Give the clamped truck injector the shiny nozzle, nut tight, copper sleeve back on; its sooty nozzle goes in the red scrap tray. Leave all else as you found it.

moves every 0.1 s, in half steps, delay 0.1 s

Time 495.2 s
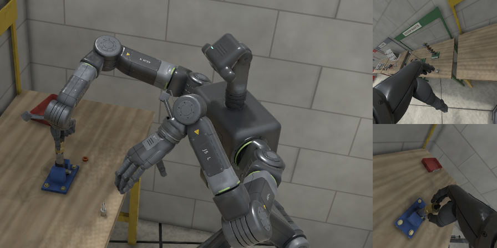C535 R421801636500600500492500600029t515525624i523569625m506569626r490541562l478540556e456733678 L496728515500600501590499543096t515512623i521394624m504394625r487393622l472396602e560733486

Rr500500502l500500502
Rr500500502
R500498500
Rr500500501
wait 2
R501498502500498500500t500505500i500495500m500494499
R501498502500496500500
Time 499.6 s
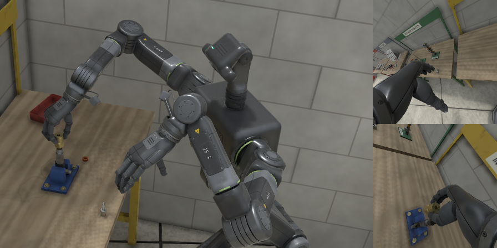C535 R425791620500600500419500442022t515528624i523565625m506566625r490544556l478542551e468734707 L496728515500600501590499543096t515512623i521394624m504394625r487393622l472396602e560733486

R519616431500510500500e449528421
R516618441500510500500e454538427
R512618455498510501500e461550432 Le498500501
R510612468498508501500e470556444
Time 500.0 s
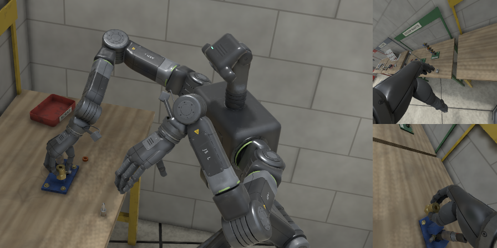C535 R428810608500600501416501447022t515528624i523565625m506566625r490544556l478542551e461738696 L496728515500600501590499543096t515512623i521394624m504394625r487393622l472396602e560733486

R507594483498506501500e480550459
R505572493
R502542499
R503524501
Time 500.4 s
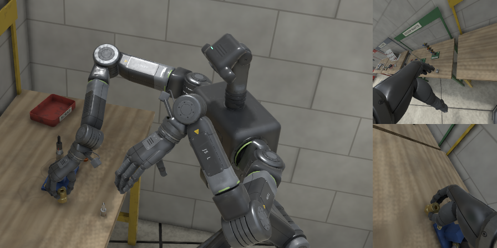C535 R429831603500600500413500450022t515528624i523565625m506566625r490544556l478542551e456748687 L496728515500600501590500543096t515512623i521394624m504394625r487393622l472396602e561733486

R501510502
R501506502
hold
hold
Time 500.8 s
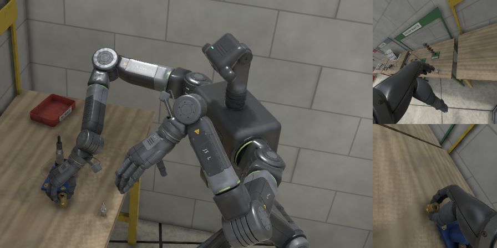C535 R429834603500600500413500450022t515528624i523565625m506566625r490544556l478542551e456749686 L496728515500600501590499543096t515512623i521394624m504394625r487393622l472396602e561733486

R501498502500504500500t500513497i499494499
Rt500506499i500497500m500497499
R502500499500504500500t500499500i500501500m500501500
hold
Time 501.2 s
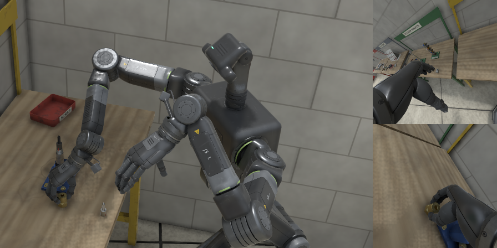C535 R429834603500600500413500452022t515528624i524565625m506566625r490544556l478542551e456750686 L496728515500600501590499543096t515512623i521394624m504394625r487393622l472396602e560733486

R503498501t500499500i500502500m500502500
R501494502t500498500i500503500m500502500
R501482502500498500500t500496500i500504500m500504500
R501466502500496500500t500495500i500505500m500505500r500498504l500498504
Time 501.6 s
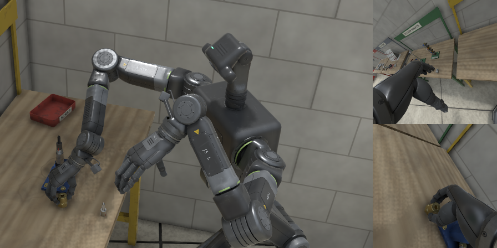C535 R429834603500600500412500452027t515526624i524567625m506568626r490544556l478542551e456750686 L496728515500600501590499543096t515512623i521394624m504394625r487393622l472396602e560733486

R502436504r500499503l500499503
R500408509r500498507l501498506
R496388522m501500500r500499504l501500503
R492386540500498500500r500500504l500500503
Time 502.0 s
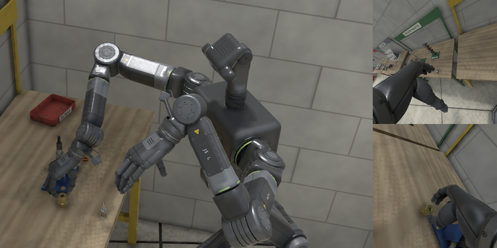C535 R429823603500600500413500451036t515521624i524572625m506573626r490542560l478540555e457744689 L496728515500600501590499543096t515512623i521394624m504394625r487393622l472396602e560733486

R488390558r500500502l500500502e540454570
R485396569r500500502l500499503e545460571
R483404579l501500501
R482410585500498500500r500499501l501500501
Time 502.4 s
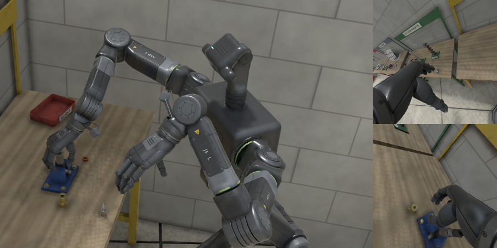C535 R426800615500600499413499450036t515521624i524572625m507572626r490541564l478539559e466734705 L496728515500600501590499543096t515512623i521394624m504394625r487393622l472396602e560733486

R484426584r500499501
R483440577r500499501
R486466567
R488486554
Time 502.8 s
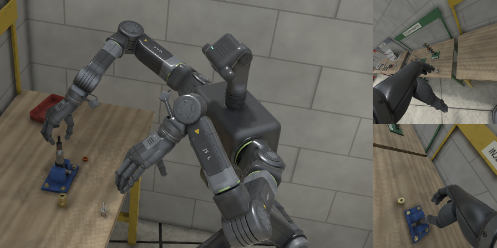C535 R423788629500600499414499449036t515521624i524572625m507572626r490540565l479539559e473735715 L496728515500600501590499543096t515512623i521394624m504394625r487393622l472396602e560733486

R493502533
R496506514
hold
hold
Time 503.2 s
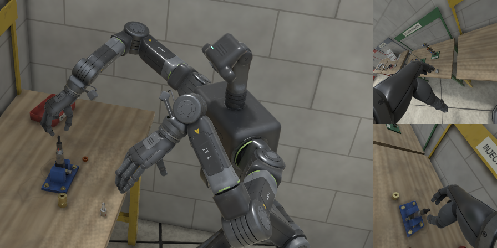C535 R421787636500600499414499449036t515521624i524572625m507572626r490540566l479539559e477738720 L496728516500600501590499543096t515512623i521394624m504394625r487393622l472396602e560733486

hold
hold
R502510499t500503500i500498500m500497500
R502524499t500505500i500495500m500494500
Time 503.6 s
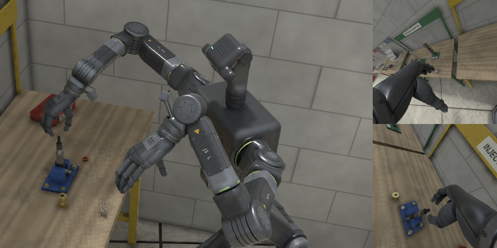C535 R421788636500600499414499449035t515522624i524572625m507572626r490540566l479539559e477738720 L496728515500600501590499543096t515512623i521394624m504394625r487393622l472396602e560733486

R504542498t500505500
R503550501t500505500i500495500m500494500
R503552501t500504500i500495500m500494500e496506497
R502546499t500504500i500495500m500494500
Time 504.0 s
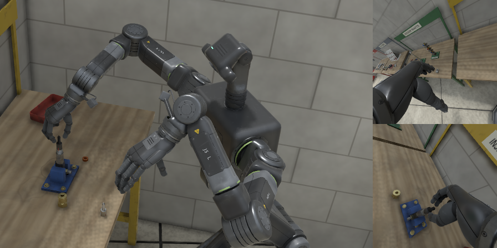C535 R421796636500600500414500449024t515527624i524566625m507565626r490540566l479539559e476740720 L496728515500600501590499543096t515512623i521394624m504394625r487393622l472396602e560733486

R502532499t500504500i500495500m500494500
R502520499t500504500i500495500m500494500
R502508499t500502500i500495500m500499499
R503504501502500499500t500499500i500495500
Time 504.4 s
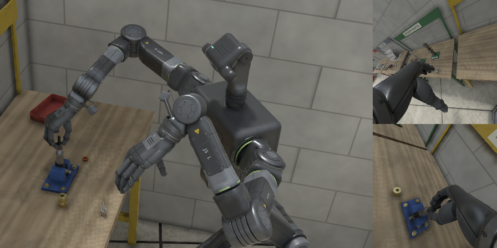C535 R421802636500600499414499449015t515530625i524560625m507559626r490540566l479539559e476741719 L496728515500600501590500543096t515512623i521394624m504394625r487393622l472396602e560733486

R503500501t500503499i500499500m500497499
Rt501509498i499497499m499494499r500500499l500500499
Rt501515495i498494497m499491497r500500497l500500497
Rt502519494i498492497m499490496
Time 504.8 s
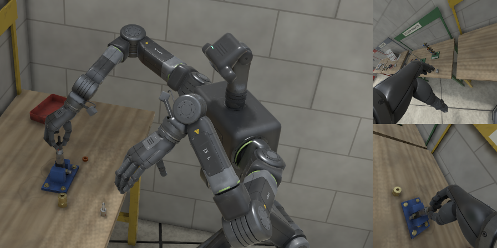C535 R421802636500600500414500449013t515531624i524559626m506559626r490540565l479539559e475741719 L496728515500600501590499543096t515512623i521394624m504394625r487393622l472396602e560733486

Rr500500497l501500497
Rt501517495m500490496r500500497l501501498
Rl501501498
R502492499r500500497l500500498
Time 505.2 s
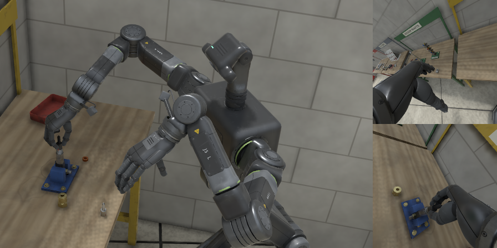C535 R421802636500600500414500449012t515532624i524559625m506559626r491540561l479540555e475741719 L496728515500600501590499543096t515512623i521394624m504394625r487393622l472396602e560733486

R502478499
R499468514500504500500r500501497l500500498
R490464541501512502500
R483476577500530500500
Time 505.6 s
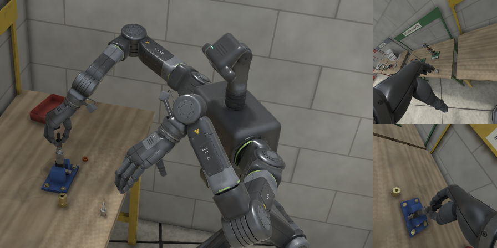C535 R421798637500600501413500451012t515532624i524559625m506559626r491540558l479540553e476740720 L496728515500600501590499543096t515512623i521394624m504394625r487393622l472396602e560733486

R474492607498552501500r499501499l500501499
R469510628500572500500
R465520634501588502500
R465528634501596502500r500501499l500501499
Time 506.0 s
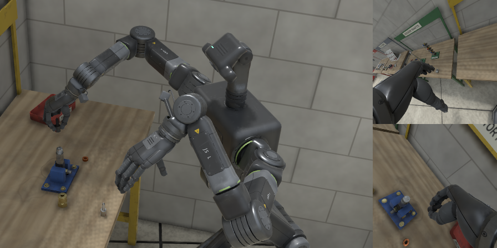C535 R416798658500600500401500484012t515532624i524559625m506559626r490541557l479541552e483745727 L496728516500600501590500543096t515512623i521394624m504394625r487393622l472396602e560733486

R464532633500602500500
R465534630502600499500
R467534629502600499500
R468536631503602501500
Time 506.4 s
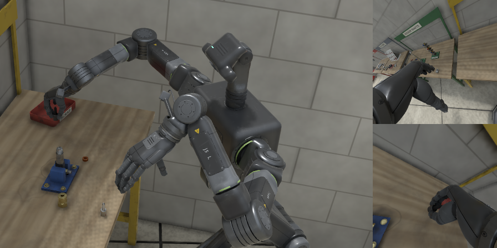C535 R409804683500600499412501548012t515532624i524559625m506559626r490542556l478542551e486748729 L497728516500600501590500543096t515512623i521394624m504394625r487393622l472396602e561733486

R466538632503604501500
R465540630503602501500
R466542627503600501500e450492457
R468542622501596502500e443496444
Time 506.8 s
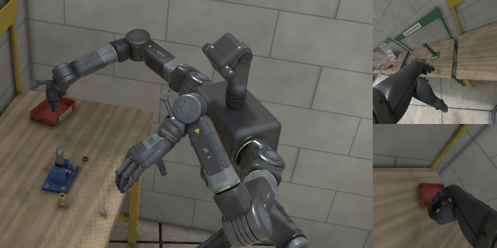C535 R402812708500600499461501592012t515532624i524559625m506559626r490542556l478542551e481748725 L496728516500600500590500543096t515512623i521394624m504394625r487393622l472396602e560733486

R471536611501586502500t500516495r500501500
R477534596503570501500
R481530578503552501500
R484526563501536502500
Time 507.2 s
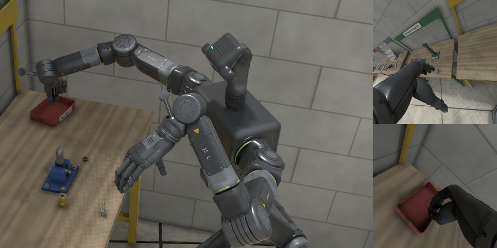C535 R397820729500600500514500599012t515532624i524559625m506559626r490543556l478542551e470749715 L496728516500600500590500543096t515512623i521394624m504394625r487393622l472396602e560733486

R490516540501520502500
R496510522
R501504506
R503504501
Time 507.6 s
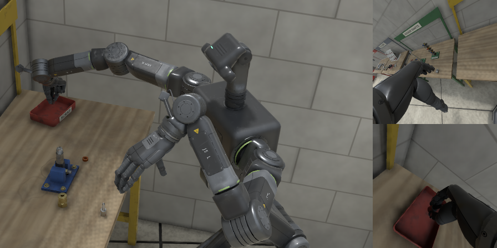C535 R395824737500600500526500597012t515532624i524559625m506559626r490543556l478542551e465754707 L496728516500600501590499543096t515512623i521394624m504394625r487393622l472396602e560733486

hold
hold
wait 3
R504494498
hold
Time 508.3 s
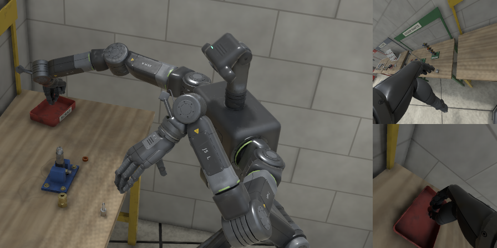C535 R395825737500600500526500597012t515532624i524559625m507559626r490543556l478542551e465754707 L496728516500600501590499543096t515512623i521394624m504394625r487393622l472396602e560733486

hold
hold
R504510500
R504528500
R504548498
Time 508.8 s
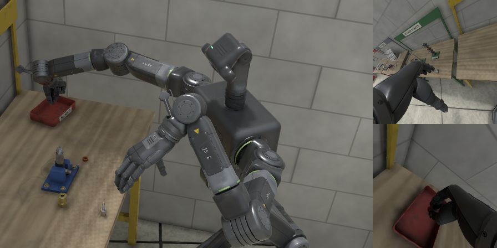C535 R395825737500600500526500597012t515532624i524559625m506559626r490543556l478542551e465755707 L496728516500600501590499543096t515512623i521394624m504394625r487393622l472396602e560733486

R502554499
R502540499t499516495i499492497
R502520499
hold
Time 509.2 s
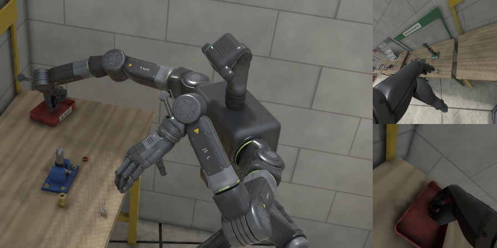C535 R395835737500600501526500597012t515532624i524559625m507559626r490543556l478542551e463760704 L496728516500600501590499543096t515512623i521394624m504394625r487393622l472396602e560733486

hold
R502498499499500498500
hold
hold
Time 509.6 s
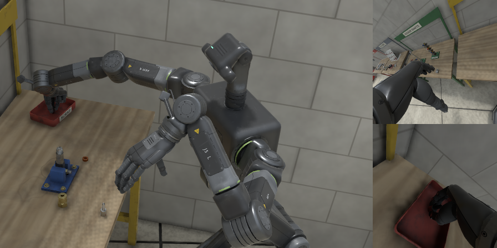C535 R395836737500600500526500597012t514532624i524558625m507559626r490543556l478542551e463761703 L496728516500600501590500543096t515512623i521394624m504394625r487393622l472396602e560733486

hold
R504498500501502502500t500508498i499497499m500494498
R504498500501504502500t501500500i500499500m500499500
Rt500499500i500501500m500501500
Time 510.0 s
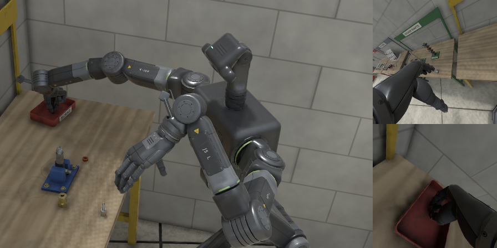C535 R395836737500600500526500596012t514531625i524558625m507559626r490543556l478542551e463761702 L496728516500600501590499543096t515512623i521394624m504394625r487393622l472396602e560733486

R502496499t500499500i500502500m500502500
Rt499499500i500503500m500503500
R502492499t500498500i500503500m500503500
R502480499500498500500t500493499i500509500m500510499r500499502l500498502
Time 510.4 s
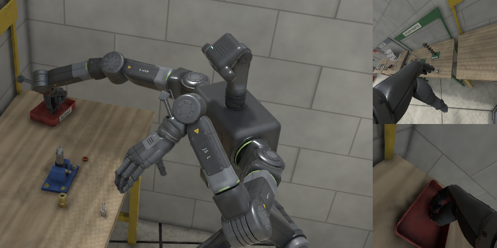C535 R395836737500600500528500596017t514529625i524561625m507562626r490543556l478542551e463761702 L496728516500600501590499543096t515512623i521394624m504394625r487393622l472396602e560733486

R502458499500496500500t501491500i500511500m500511499r500498506l501498503
R504424498t501494500r500499505l501498506
R505398493498496501500m500503500r500499503
R520392469500492500500r500500502
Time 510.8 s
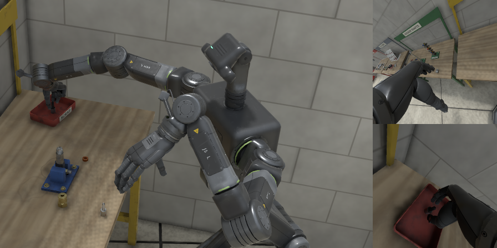C535 R395827736500600500526500597036t515521625i524572625m507573625r490541561l479539556e464757705 L496728516500600501590499543096t515512623i521394624m504394625r487393622l472396602e560733486

R533404439500486500500r500500502l500500502
R547426406500476500500i499500500r500500502l500500502
R557448390500468500500r500500502
R562468378500458500500r500500502l500500501e541486542 Le500500500
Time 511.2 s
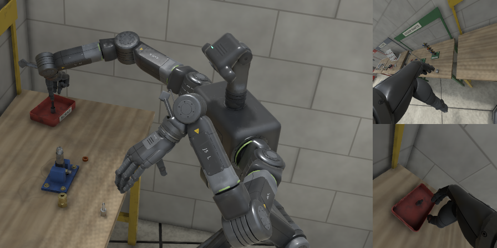C535 R401810724500600500515500599036t515521625i524572625m507573625r490541564l479539559e472747716 L496728516500600501590499543096t515512623i521394624m504394625r487393622l472396602e560733486

R563478376499450498500
R562486374499444498500r500499501
R562492374499444498500r500499501
R565496372499442498500
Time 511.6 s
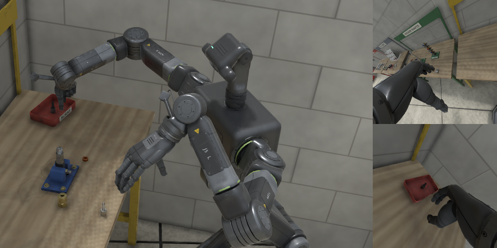C535 R412806701499600500482499598036t515521625i523572625m507573625r490541565l479539559e479745723 L496728516500600501590499543096t515512623i521394624m504394625r487393622l472396602e560733486

R563498373499442498500
R562502374499442498500e489486488
R562504374499442498500
R563506373499442498500
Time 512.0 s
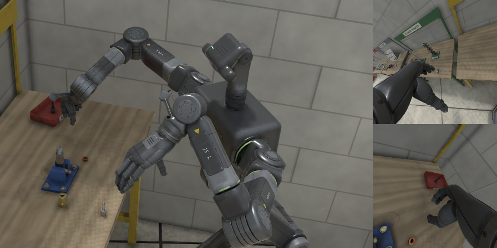C535 R424806677499600500447499584036t515521625i523572625m507573625r490540566l479539559e478745723 L496728516500600501590499543096t515512623i521394624m504394625r487393622l472396602e560733486

R564508375499442498500
R563510376499442498500
R563512376499442498500e454480436
R562514374499442498500e451478431
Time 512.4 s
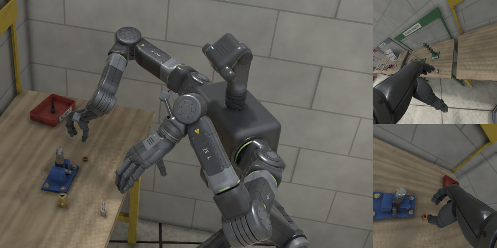C535 R436808653500600501419500558036t515521625i523572625m507573625r490540566l479539559e472742715 L496728515500600501590499543096t515512623i521394624m504394625r487393622l472396602e560733486

R561516377498442501500e452484419
R561516377498442501500e454488414
R562516378497444499500e457492407
R562520378499446498500e459496395
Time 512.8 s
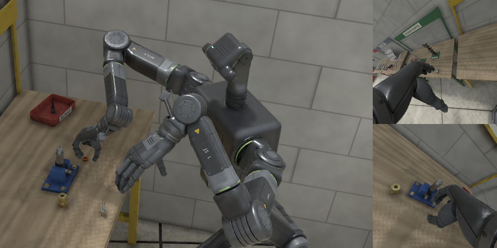C535 R447811629499600500403499524036t515521625i523572625m507573625r490540566l479539559e462738700 L496728515500600501590500543096t515512623i521394624m504394625r487393622l472396602e561733486

R560520379499450498500
R558524385500456500500
R553524396498466501500
R544524413498476501500
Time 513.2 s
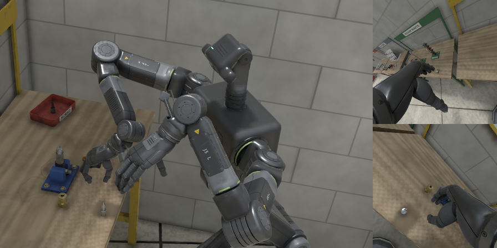C535 R459816607500600501400500492036t515521625i523572625m507573625r490540566l479539559e455738679 L496728515500600501590499543096t515512623i521394624m504394625r487393622l472396602e560733487

R534524432497484499500
R521520459
R511514483
R505508497
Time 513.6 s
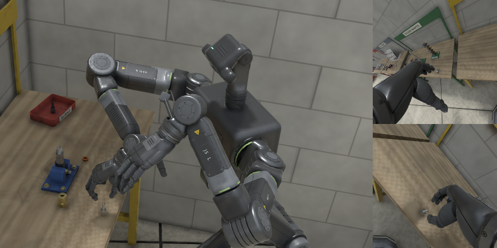C535 R464820595500600500402500483036t515521625i523572625m507573625r490540566l479539559e453742663 L496728515500600501590499543096t515512623i521394624m504394625r487393622l472396602e560733487

R501506502500500500500
hold
hold
R502500504
